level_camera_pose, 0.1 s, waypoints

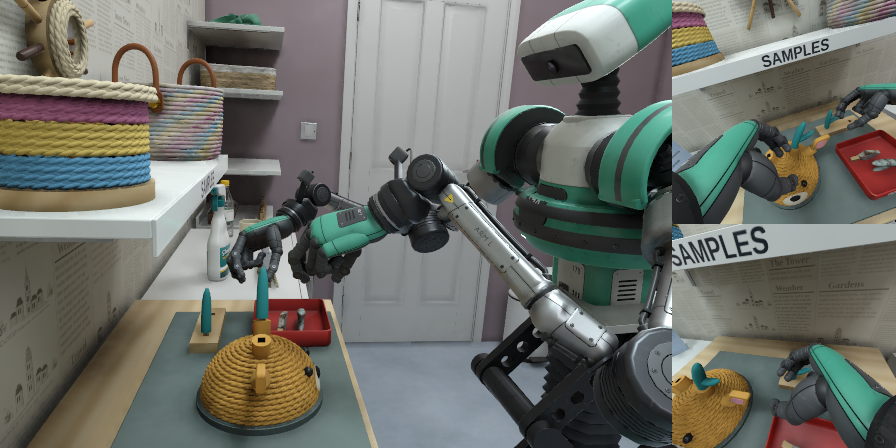R -137 291 884, 4 73 -68, -100 -2 -8, 34, tips 15 22 125, 24 71 125, 6 71 125, -10 41 66, -21 40 59. L -11 227 714, -19 90 39, 97 13 19, 33, tips 15 -23 125, 24 -71 126, 6 -71 126, -10 -40 66, -21 -39 59. Base. Camera 443, 1 21 98, 100 -5 0
R466573471504573432400498492034t500500500i500500500m500500500r500500500l500500500 L497557428481590539597513519033t500500500i500500500m500500500r500500500l500500500 B500500500

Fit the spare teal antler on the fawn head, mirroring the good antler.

R461573477502567426400498496034l500499500 L497557428481590540597512519033
